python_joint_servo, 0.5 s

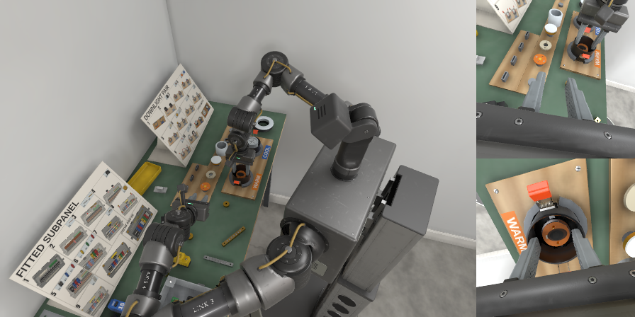R joints 105 15 -111 116 -69 7 84, 443 -108 52, -1 0 -100, 96 28 -1, 47. L joints 83 63 -84 136 -35 -5 -90, 449 145 160, 30 -78 -54, -93 -36 0, 30. Torso joints 707. Base. Camera 5 557 1024, 37 -55 -75, -84 -54 -2
right.servo_j([1.839, 0.257, -1.934, 2.024, -1.199, 0.113, 1.459])
right.gripper.move(0.047)
left.servo_j([1.443, 1.095, -1.458, 2.367, -0.616, -0.080, -1.569])
left.gripper.move(0.030)
torso.move(0.707)
base.move(0.000, 0.000, 0.000)

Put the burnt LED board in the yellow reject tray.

right.servo_j([1.801, 0.252, -1.951, 2.010, -1.189, 0.073, 1.447])
